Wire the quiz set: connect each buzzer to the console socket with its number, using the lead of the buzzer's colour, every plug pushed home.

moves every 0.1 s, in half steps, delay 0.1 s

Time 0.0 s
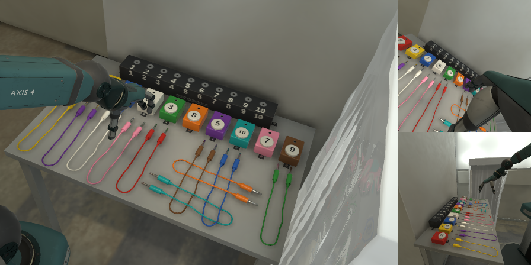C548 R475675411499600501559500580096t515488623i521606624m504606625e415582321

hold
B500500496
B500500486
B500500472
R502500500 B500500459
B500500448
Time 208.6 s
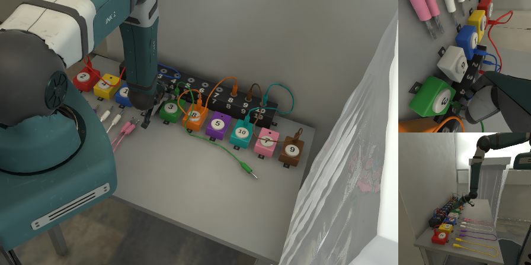C548 R501717481572557539445512583001t518535624i516557625m507545563e476593424

R506472502503516522500i499503500
R506464502503520526500t499497500
R506466502503518526500t500499500
R504480502501512516500
Rt499500500i500501499m500499503
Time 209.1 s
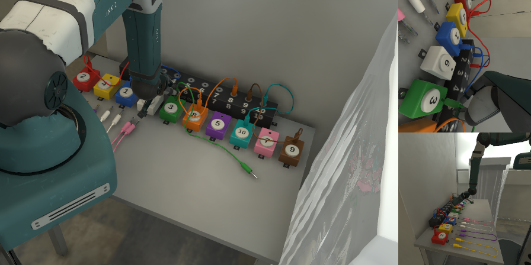C548 R502711481565569531456501590007t518531624i515561626m507545563e478585424

Ri500502500m500498504
Rt498499500m500497505
Rt498504500i500497500m500500509
Ri500495500
hold
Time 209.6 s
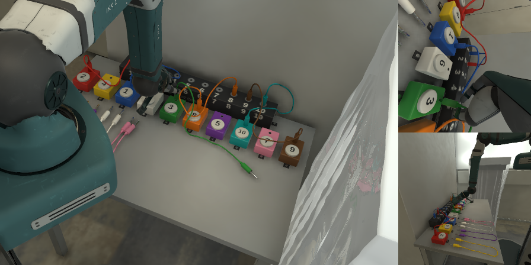C548 R502710481564571530457500590006t516531624i515562626m507542569e478584424

Rt500503500i501495500
Rt500503500i501495500
Rt500503500i501495500
Rt500503501i500499500
Rt500502499i501495498
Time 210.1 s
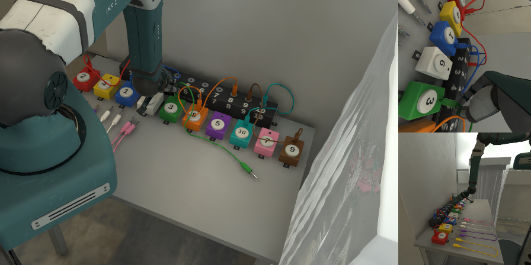C548 R502710481564571530457500590000t516537624i516556626m507544574e478584424

Rt500508497i501490496m500500497
Rt501513495i503484495
Rm500500497
Rt501513496m500500497
R502502498i501485494m500500497
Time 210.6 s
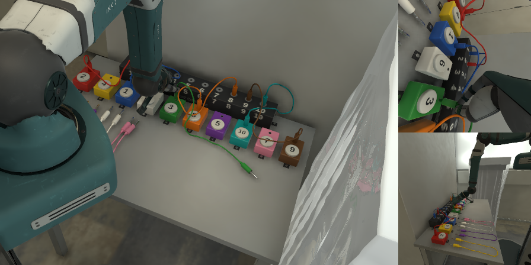C548 R502710481564571530457500590000t516538624i518554626m507544572e478583424

R502510498m500500497
R502518498m500500497
R502524498
R502530498m500500497
R502536496
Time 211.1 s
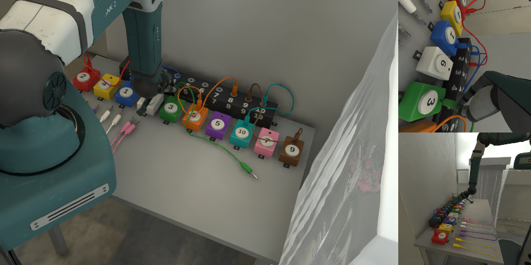C548 R502711481564570531457499590000t513538624i516554626m507544567e478585424

R502538496m500500497
R504532498
R502520496
Rt503513496m500501498
hold
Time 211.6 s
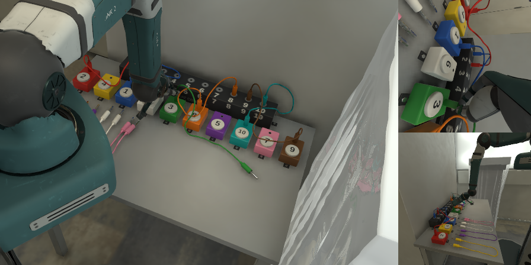C548 R501714481564570531457499590000t513538624i516554626m507544564e478589424

hold
R502510496t503511496i502487495m500500501
R504502496t503503499i501497498m500499505
R504502498t502493500i499507499m500499509
R500500496t501490501i499510500m499499509
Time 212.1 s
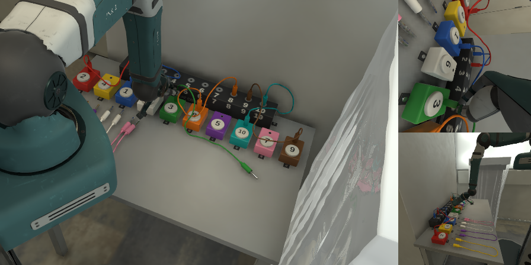C548 R502714481564570530457500590000t514538624i516556626m507544565e478588424

R488486491500498500500t501489501i499510500
R473468485500496500500t500494501i499508500m500499503
R461448472500494500500t500498500i500503500m500500502
R456434458500496502500i500501500
R459422442500500508500i500499500
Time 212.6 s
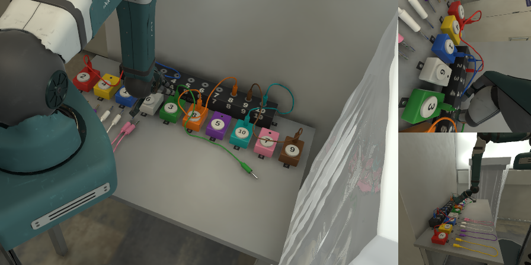C548 R495706476563571532454500589012t515528625i515567625m506543574e475580425

R470420427499508514500
R510436417497520520500
R550456415497534522500
R584484426499544524500
R607506437499550526500
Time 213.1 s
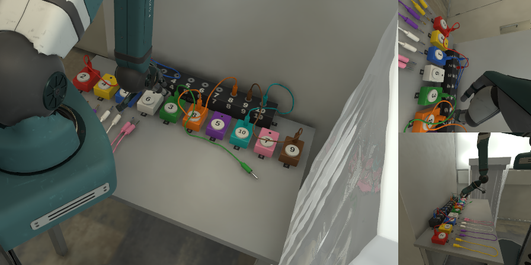C548 R496690455555581521471495596012t515528624i515566625m506544574e477559420

R615514442501554528500
R617516442503556528500
R617516440503554526500
R617516438505554524500
R617516438507554524500
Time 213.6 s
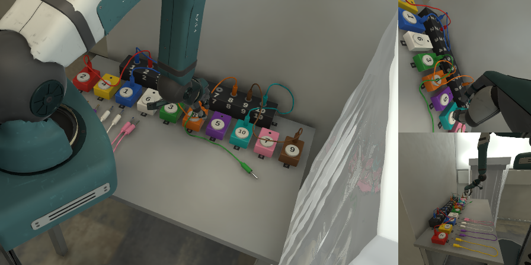C548 R525694439538593499522492597012t515528624i515566625m506544574e498558409

R615518438507552522500
R607532441507546518500
R595550445505540516500
R566568463505528512500
R535576480504518508500
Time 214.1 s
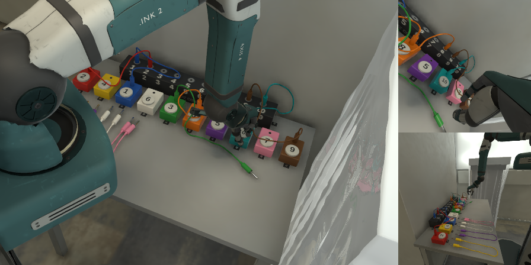C548 R551704425518598493562494578012t515528624i515566625m506544574e515564396

R513568489
R504552496
R502528498
hold
hold
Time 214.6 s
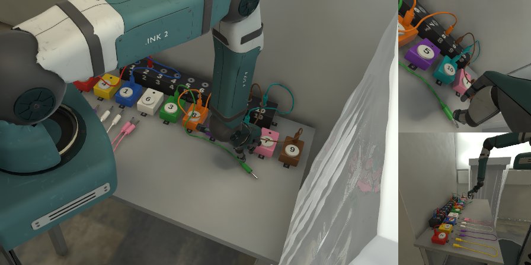C548 R554717423515599493566495575012t515528624i515566625m506544574e519579395

hold
R502518498498496498500
R504538498496492494500
R504550498494490492500
R504550498494490492500
R502542498
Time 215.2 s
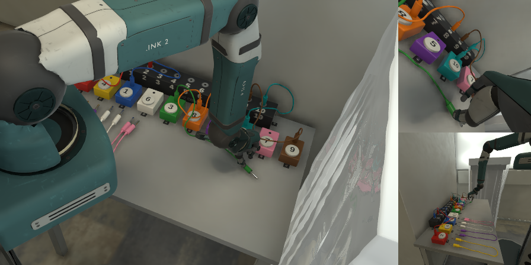C548 R555724423519598491562495578012t515528624i515566625m506544574e519586395

R500530498
R500516500
hold
hold
R498504500494486490500i500499500
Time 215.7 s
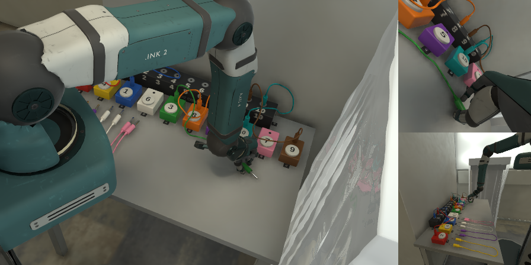C548 R555730423521597490560495580011t515529624i515566625m506544574e519593394

R496504502487472479500t501504499i501495499m500500499
R494504502487468475500t500510497i501490497m500500497
R494504500487470473500t501515495i502485495
R494504500489472473500t501514496m500500497
R494504500489474473500t501509498i501492498m500500497
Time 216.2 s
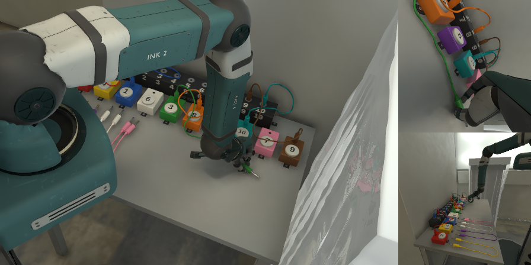C548 R555730423540591487541495591003t515534623i516560624m506544572e518595395

R494504500491476470500t502509497i502491497m500500497
R494504498493478470500i502490497m500500497
R494506498493480472500t502509497m500500497
R494508498495484472500t501507499i501492498m500500497
R496508498497490482500m500500497
